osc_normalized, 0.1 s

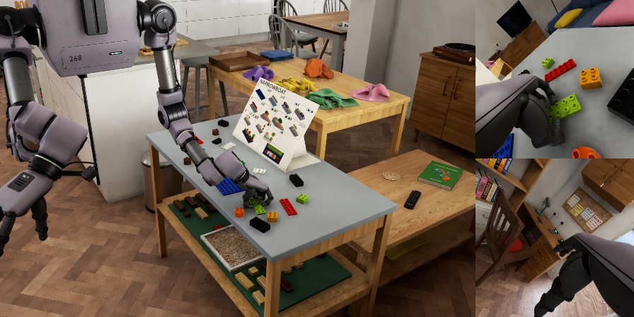R 662 -347 340, 5 -29 -96, 52 -81 27, 96, tips 15 -12 123, 26 105 124, 5 106 125, -16 106 122, -40 102 103. L 377 409 -3, 0 0 -100, -13 -99 0, 15, tips 16 -25 108, 23 -66 109, 5 -43 66, -12 -40 58, -27 -39 53. Base. Camera 1435 -353 869, -75 48 -46, 54 84 1

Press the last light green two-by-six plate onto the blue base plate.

[0.000, 0.000, 0.000, 0.000, 0.000, 0.000, -1.00, 0.000, 0.000, 0.000, 0.000, 0.000, 0.000, 0.000, 0.000, 0.000, 0.000, 0.000, 0.000, 0.000, 0.000, 0.000, -0.007, 0.000, 0.023, 0.000, 0.000, 0.000, 0.99, 0.000, 0.000, 0.000, 0.000, 0.000, 0.000, 0.000, 0.000, 0.000, 0.000, -0.006, -0.002, 0.000, 0.000, 0.000, 0.000, 0.000, 0.000]
